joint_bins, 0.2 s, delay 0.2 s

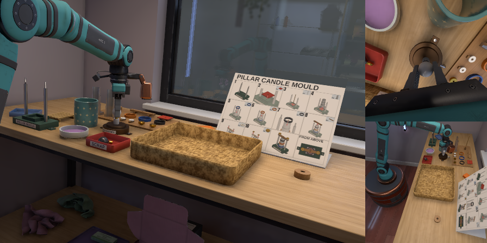R joints -9 15 90 0 74 60, 799 111 75, 1 0 -100, 78 62 1, 33. Camera -237 -645 377, 88 40 -24, 43 -90 9

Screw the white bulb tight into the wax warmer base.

128 128 128 128 129 214 53
